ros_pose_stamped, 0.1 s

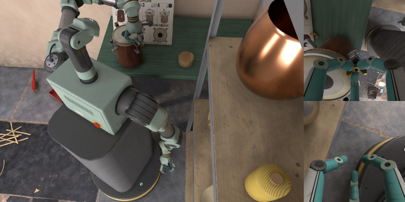R 88 -315 333, -34 -25 -91, -28 95 -15, 36, tips 0 -26 146, 22 13 147, -22 13 147. L 478 130 990, 0 0 -100, -40 -92 0, 10, tips 0 15 131, 9 -4 129, -12 -6 131. Base. Camera -249 -478 1839, 43 31 -85, 53 -85 -4
right_pose: {position: {x: 0.0876, y: -0.3146, z: 0.3327}, orientation: {x: 0.125, y: -0.969, z: 0.103, w: 0.187}}
right_gripper: {position: 0.0356}
right_thumb: {thumb_x: 0.0000, thumb_y: -0.0257, thumb_z: 0.1464}
right_index: {index_x: 0.0223, index_y: 0.0129, index_z: 0.1467}
right_middle: {middle_x: -0.0225, middle_y: 0.0129, middle_z: 0.1467}
left_pose: {position: {x: 0.4779, y: 0.1297, z: 0.9904}, orientation: {x: 0.979, y: -0.204, z: -0.001, w: 0.002}}
left_gripper: {position: 0.0096}
left_thumb: {thumb_x: 0.0000, thumb_y: 0.0152, thumb_z: 0.1309}
left_index: {index_x: 0.0088, index_y: -0.0044, index_z: 0.1294}
left_middle: {middle_x: -0.0118, middle_y: -0.0063, middle_z: 0.1313}
base: {forward: 0.0000, left: 0.0000, turn_left: 0.000}

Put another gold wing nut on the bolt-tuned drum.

right_pose: {position: {x: 0.0876, y: -0.3144, z: 0.3329}, orientation: {x: 0.125, y: -0.969, z: 0.103, w: 0.187}}
right_gripper: {position: 0.0358}
right_thumb: {thumb_x: 0.0000, thumb_y: -0.0257, thumb_z: 0.1470}
right_index: {index_x: 0.0230, index_y: 0.0130, index_z: 0.1466}
right_middle: {middle_x: -0.0220, middle_y: 0.0130, middle_z: 0.1466}
left_pose: {position: {x: 0.4777, y: 0.1279, z: 0.9896}, orientation: {x: 0.871, y: -0.491, z: -0.001, w: 0.001}}
left_gripper: {position: 0.0000}
left_thumb: {thumb_x: 0.0000, thumb_y: 0.0071, thumb_z: 0.1259}
left_index: {index_x: 0.0046, index_y: -0.0026, index_z: 0.1265}
left_middle: {middle_x: 0.0011, middle_y: 0.0037, middle_z: 0.1203}
base: {forward: 0.0000, left: -0.0001, turn_left: 0.000}
